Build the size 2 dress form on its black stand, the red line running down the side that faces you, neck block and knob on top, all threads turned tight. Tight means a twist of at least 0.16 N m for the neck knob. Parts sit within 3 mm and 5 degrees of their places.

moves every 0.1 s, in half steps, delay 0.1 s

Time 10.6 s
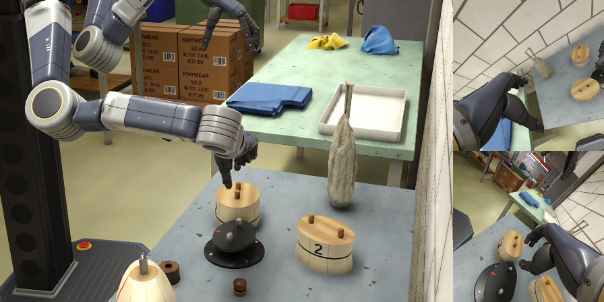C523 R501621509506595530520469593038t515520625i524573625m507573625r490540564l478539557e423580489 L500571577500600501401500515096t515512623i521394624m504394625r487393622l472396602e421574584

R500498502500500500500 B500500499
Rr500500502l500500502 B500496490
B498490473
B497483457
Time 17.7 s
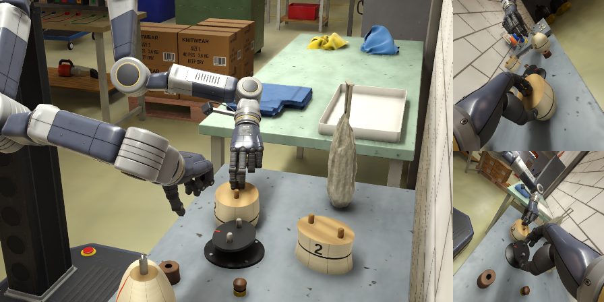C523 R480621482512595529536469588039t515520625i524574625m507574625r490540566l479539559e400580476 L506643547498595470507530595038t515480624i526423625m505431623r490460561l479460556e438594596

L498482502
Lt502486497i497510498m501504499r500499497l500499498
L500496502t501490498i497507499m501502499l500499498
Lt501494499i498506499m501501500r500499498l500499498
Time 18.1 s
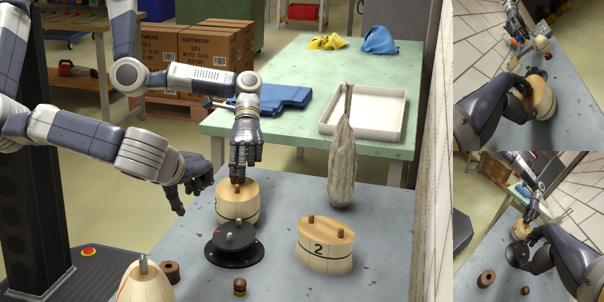C523 R480621482512595529536469588039t515520625i524574625m507574625r490540566l479539559e400580476 L506640547498596470507530595036t514479624i526425625m505431624r490460558l479460553e438594596

L500498502t501497500i498504500m501499500r500499499
L500506502t501498500r500498500
L500516502t501499500i498503499m501499500r500499502l500500502
L500516502i498503499m501498500r500500503l501501503e503496494
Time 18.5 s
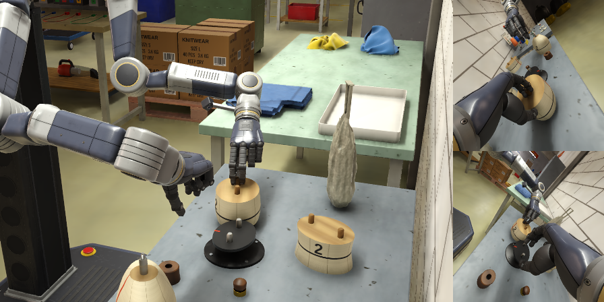C523 R480621482512595529536469588039t515520625i524574625m507574625r490540566l479539559e400580476 L506642547498595470507530595038t515480624i526425626m505430624r490458558l478459552e438594597

L500512502t500499500r500501504l501501503
Ll501501503
L498500502r500501502
Lt500496500i498504500m501500501l500500501
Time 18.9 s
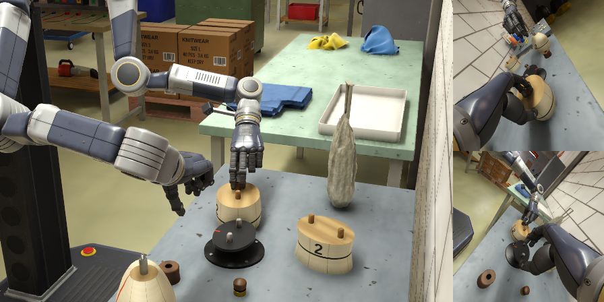C523 R480621482512595529536469588039t515520625i524574625m507574625r490540566l479539559e400580476 L506644547498595470507530595039t515481624i526425625m505430624r490459562l479460556e438594596

Li498505500r499500499l500500499
L498500502m501500500
Lt500501500i498500500m501495500r499500500l500499500
Lt500508500i499493500m501487501r500500502l500500502
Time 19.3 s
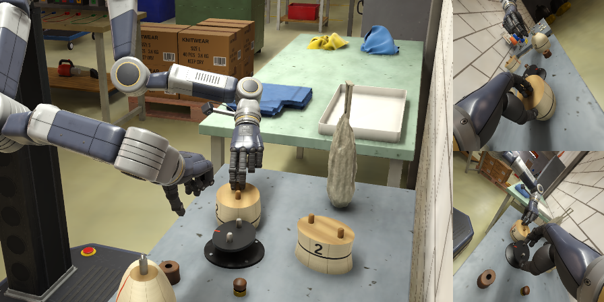C523 R480621482512595529536469588039t515520625i524574625m507574625r490540566l479539559e400580476 L506644547498595470507530595038t515481625i526425626m505430624r490459561l479460555e438594596

Lt500514500i498487500m501482501r500501505l500500503
Lt500513500i499488500m501483501l500500502
Li498492500r500500502l500500502
Li499497500m501497500r500500501
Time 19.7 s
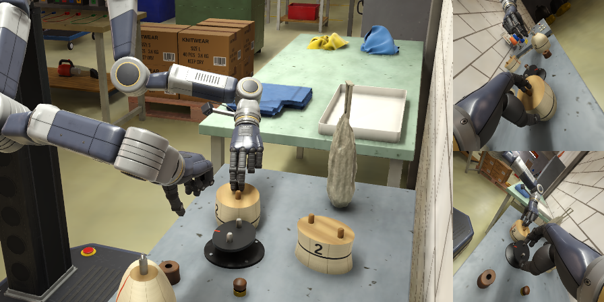C523 R480621482512595529536469588039t515520625i524574625m507574625r490540566l479539559e400580476 L506644547498595470507530595066t515493625i525413626m506413626r490460565l478460558e438594596

hold
Li500501500l501501501
hold
L500498502
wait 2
L498500500502488500500t500498500i500501500m500503500
L498502498502474500500t500497500i500499499m499502499
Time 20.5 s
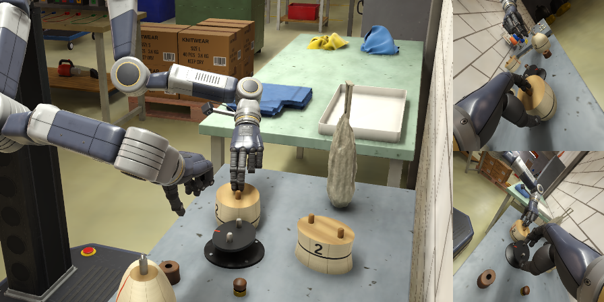C523 R480621482512595529536469588039t515520625i524574625m507574625r490540566l479539559e400580476 L506644547498595470506530595069t515495624i524412626m507411626r490460566l479461560e437594596

L496504497502472500500t501490500i500502500m499504499r500499498l500500498
L498502500502476500500t500499500i500499500m500501500r500499500l500499500
L498500500500486500500t500493500i500504500m500504500r500500499l500500499
Lt499504500i500501500m500499501r500500501l500500501
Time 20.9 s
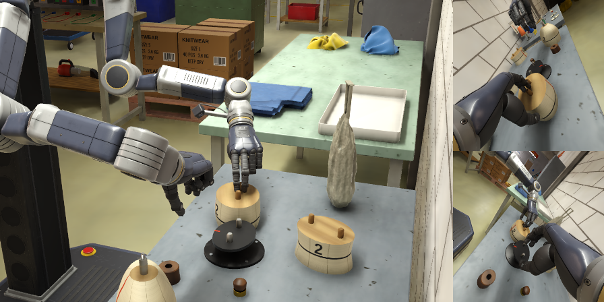C523 R480621482512595529536469588039t515520625i524574625m507574625r490540566l479539559e400580476 L506645546503596472488528595061t515490625i524412626m506415625r490459565l479461559e430596600

Lt500503500m500499500
hold
Lt500496500i500503500m500505500
Lt500489500i500511500m500511500
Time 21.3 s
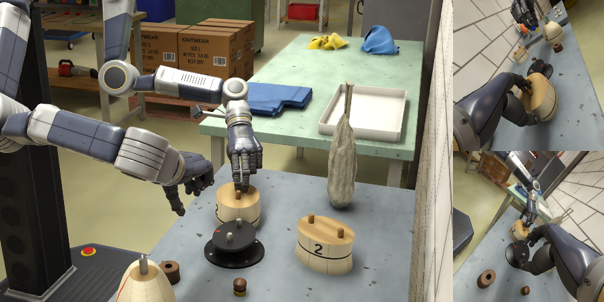C523 R480621482512595529536469588039t515520625i524574625m507574625r490540566l479539559e400580476 L506645546503596472487529595063t515492625i524414626m506414625r490460566l478461559e430596600

hold
Lt500496500i500504500m500505500
Li500501499
Lt501491499i499505499m500504499r500500498l501500498
Lt501483497i499509499m500507498r500500497
Lt501481497i499510499m500508498l501500497
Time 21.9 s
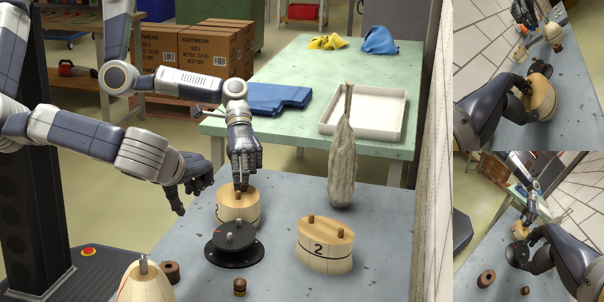C523 R480621482512595529536469588039t515520625i524574625m507574625r490540566l479539559e400580476 L506645546504596472487529595049t515486625i524421625m506423625r490460566l478461559e430596600

L500498502t502480496i499512498m500508498r500500497
L500492502i499513498m500506499r500500497l501500497
L500486500t502480496i499514498m500504500
L498478500i499515498m500500501r500500497l500499498
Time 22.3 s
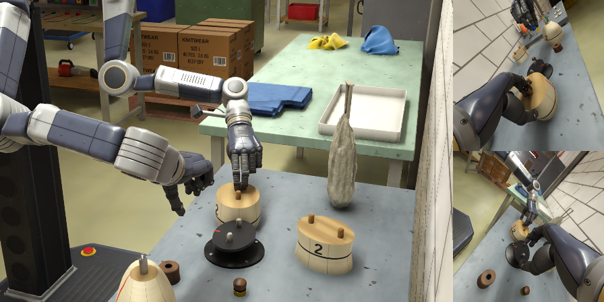C523 R480621482512595529536469588039t515520625i524574625m507574625r490540566l479539559e400580476 L506644546504596472487528595041t514482624i524421626m506431623r490460561l479461555e430596600

L498474502t503482497l500500498
L498480502t503484497i498513498r500499497l500500498
Lt504486498i498512499m500498501l500499498
Lt504489499i498511499m500497501r500499498
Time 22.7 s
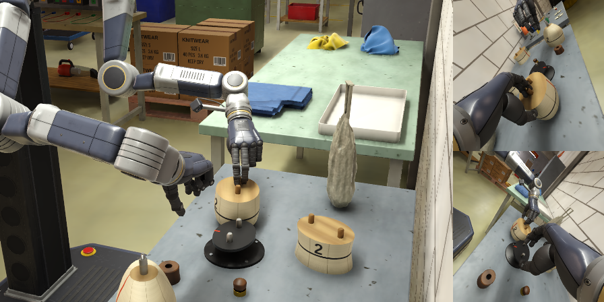C523 R480621482512595529536469588039t515520625i524574625m507574625r490540566l479539559e400580476 L506640546504596472487528595041t514482624i524420626m506431624r490460559l479460553e430596600

Lt503490499i499510499m500496501r500499498l500499499
L498494502t502493499i499509498m500500499l500499499
L498476502i499508499m500501499r499499499
L500454498i499509499r499499499e500494486
